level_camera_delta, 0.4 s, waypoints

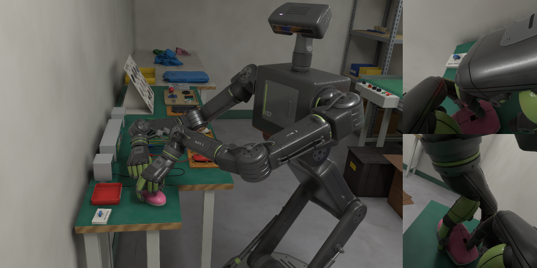R -163 635 1082, 22 91 -36, -3 -36 -93, 17, tips 15 24 124, 15 69 125, 6 44 74, -10 40 66, -22 39 60. L -148 647 1042, -7 100 3, 73 3 68, 58, tips 15 -11 124, 24 -85 126, 6 -84 125, -10 -40 66, -22 -39 59. Camera 668, 1 38 93, 100 -3 0

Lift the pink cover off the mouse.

R501508501500500500501t500500501i500500500m500500500r500500500l501500500 L500500500500500500479t501478497i499512498m500511498r500499498l500500500
